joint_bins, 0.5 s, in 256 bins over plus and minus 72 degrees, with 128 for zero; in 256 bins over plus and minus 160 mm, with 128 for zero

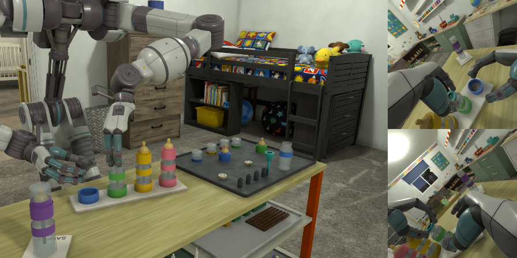R joints 32 67 -69 122 119 52 16, 531 -216 98, 64 73 -25, 75 -66 -1, 73, tips 21 11 153, 30 104 154, 6 104 155. L joints 105 23 -111 112 39 -51 69, 591 -142 130, 0 0 -100, -74 67 0, 30, tips 21 -33 153, 30 -81 154, 6 -84 155. Torso joints 500. Base. Camera 1442 -705 509, -66 70 -27, 72 69 4

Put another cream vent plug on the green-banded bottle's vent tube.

128 128 128 128 128 128 128 156 128 128 128 128 128 128 128 128 128 138 134 129 135 138 128 125 104 128 135 128 128 120 128 128 122 128 128 128 128 128
